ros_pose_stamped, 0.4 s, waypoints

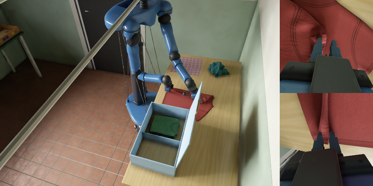R 370 -83 26, -12 39 -91, 35 -85 -40, 18. L 671 -47 28, 45 16 -88, 37 -93 2, 22. Base. Camera 1212 -1323 1469, -50 50 -70, 75 66 -7
right_pose: {position: {x: 0.3704, y: -0.0835, z: 0.0258}, orientation: {x: -0.960, y: -0.186, z: 0.021, w: 0.206}}
right_gripper: {position: 0.0184}
left_pose: {position: {x: 0.6714, y: -0.0465, z: 0.0281}, orientation: {x: -0.952, y: -0.185, z: -0.241, w: 0.038}}
left_gripper: {position: 0.0224}
base: {forward: 0.0000, left: 0.0000, turn_left: 0.000}

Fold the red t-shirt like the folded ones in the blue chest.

right_pose: {position: {x: 0.3819, y: -0.1136, z: 0.0264}, orientation: {x: -0.973, y: -0.191, z: 0.002, w: 0.129}}
left_pose: {position: {x: 0.6809, y: -0.0765, z: 0.0297}, orientation: {x: -0.951, y: -0.185, z: -0.246, w: 0.016}}
base: {forward: -0.0001, left: 0.0000, turn_left: 0.000}
